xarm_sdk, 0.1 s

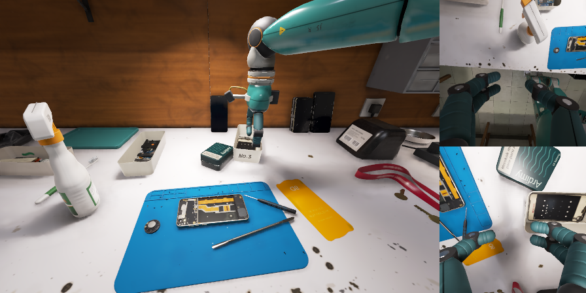R 601 -99 847, 0 0 -100, 99 -11 0, 51, tips 0 -34 132, 12 33 133, -12 33 133. L 368 351 1055, 0 0 -100, 1 -100 0, 39, tips 0 29 145, 12 -28 147, -12 -28 147. Base. Head -1 29. Camera 199 -1 1046, 88 -1 -48, -1 -100 0
right.set_servo_cartesian([600.8, -99.1, 847.4, 179.8, 0.1, 83.4])
right.set_gripper_position(343)
right.move_thumb(0.0, -34.5, 131.5)
right.move_index(11.5, 33.5, 133.1)
right.move_middle(-11.5, 33.5, 132.8)
left.set_servo_cartesian([367.9, 351.0, 1055.0, 179.9, 0.2, 0.5])
left.set_gripper_position(265)
left.move_thumb(0.0, 28.8, 145.2)
left.move_index(11.5, -27.6, 146.6)
left.move_middle(-11.5, -27.6, 146.6)
base.move(0.0, 0.0, 0.0)
head.move(-0.6, 28.5)

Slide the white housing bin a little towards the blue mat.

right.set_servo_cartesian([618.9, -95.1, 832.3, 179.5, 0.3, 82.6])
right.set_gripper_position(278)
right.move_thumb(0.0, -30.0, 129.6)
right.move_index(11.5, 29.1, 131.1)
right.move_middle(-11.5, 29.0, 130.8)
left.set_servo_cartesian([368.0, 350.9, 1054.9, 179.9, 0.2, 0.5])
left.set_gripper_position(264)
left.move_thumb(0.0, 28.8, 145.1)
left.move_index(11.5, -27.2, 146.5)
left.move_middle(-11.5, -27.2, 146.5)
base.move(-0.1, -0.1, 0.0)
head.move(-0.6, 28.3)
